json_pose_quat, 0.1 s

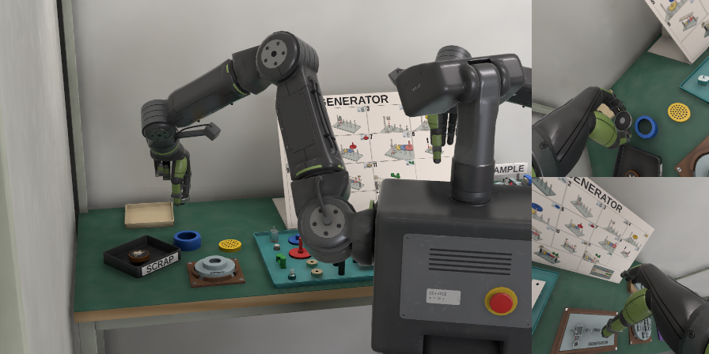R 478 46 996, 0 0 -100, 100 0 0, 96, tips 15 -12 123, 21 106 124, 4 106 125, -13 107 122, -28 104 102. L 390 573 896, 1 0 -100, -99 -10 -1, 35, tips 15 -21 124, 24 -71 126, 7 -71 125, -10 -43 56, -22 -41 51. Base. Camera -1287 89 1571, 92 16 -34, 17 -98 -1
{"right": {"position": [0.478, 0.046, 0.996], "rotation": [0.000, -0.707, -0.707, 0.002], "gripper": 0.096, "thumb": [0.015, -0.012, 0.123], "index": [0.021, 0.106, 0.124], "middle": [0.004, 0.106, 0.125], "ring": [-0.013, 0.107, 0.122], "little": [-0.028, 0.104, 0.102]}, "left": {"position": [0.390, 0.573, 0.896], "rotation": [0.003, -0.741, 0.671, -0.004], "gripper": 0.035, "thumb": [0.015, -0.021, 0.124], "index": [0.024, -0.071, 0.126], "middle": [0.007, -0.071, 0.125], "ring": [-0.010, -0.043, 0.056], "little": [-0.022, -0.041, 0.051]}, "base": [0.000, 0.000, 0.000]}

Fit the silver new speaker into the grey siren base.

{"right": {"rotation": [0.000, -0.707, -0.707, 0.001]}, "left": {"position": [0.348, 0.538, 0.895], "rotation": [-0.002, -0.730, 0.684, 0.000], "gripper": 0.021, "thumb": [0.016, -0.033, 0.122], "index": [0.023, -0.065, 0.125], "middle": [0.006, -0.065, 0.123], "little": [-0.021, -0.041, 0.052]}}
